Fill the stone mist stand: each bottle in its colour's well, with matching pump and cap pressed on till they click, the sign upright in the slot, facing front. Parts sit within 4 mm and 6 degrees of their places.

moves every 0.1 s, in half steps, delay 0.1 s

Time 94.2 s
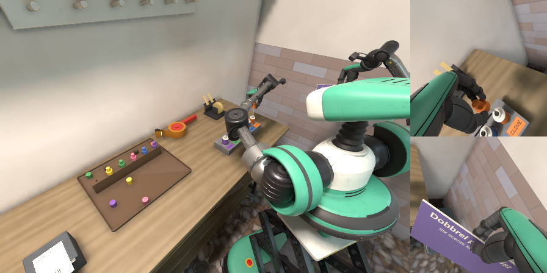C539 R671594463500600500500500600000t516539624i524553626m507552625r490543556l478542551e724600401 L577636494504600504541502409018t516470624i525437625m505437624r490457556l478458550e534606402

hold
L499498498
Lt502479492i497512496m500508497
hold
hold
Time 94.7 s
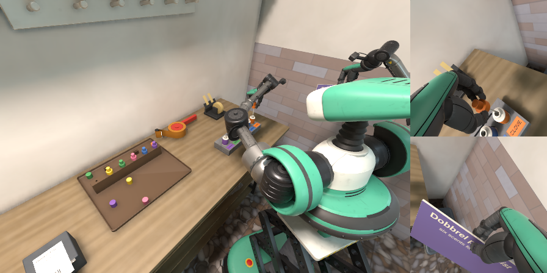C539 R671594463500600500500500600000t516539624i524553626m507552625r490543556l478542551e724600401 L577636494504600504541502409018t515470624i524437625m506437624r490457556l478458550e534606402

L504498499497500503500
L508500497496500506500
L508508497498500505500
L504520499499500504500
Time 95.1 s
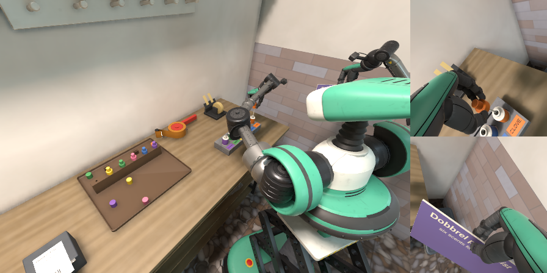C539 R671594463500600500500500600000t516539624i524553626m507552625r490543556l478542551e724600401 L578636494501600502541502409018t515470623i524437625m506437625r490457556l478458550e536605403

L502538499
L500550500
L499550498
L499540498
